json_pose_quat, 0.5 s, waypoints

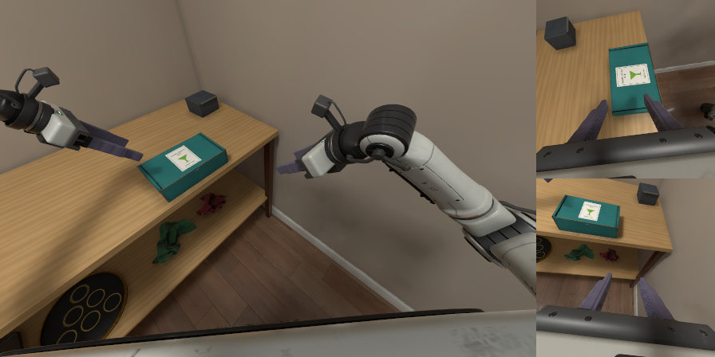R 492 -92 162, 55 38 -74, 64 -77 8, 60. L 571 366 170, 41 -36 -84, -70 -71 -3, 80. Base. Head -4 50. Camera 147 -5 508, 64 -5 -77, -7 -100 0
{"right": {"position": [0.492, -0.092, 0.162], "rotation": [0.086, -0.872, -0.332, -0.349], "gripper": 0.060}, "left": {"position": [0.571, 0.366, 0.170], "rotation": [0.093, 0.886, -0.367, 0.269], "gripper": 0.080}, "base": [0.000, 0.000, 0.000], "head": [-0.071, 0.872]}

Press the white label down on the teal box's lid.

{"done": true}
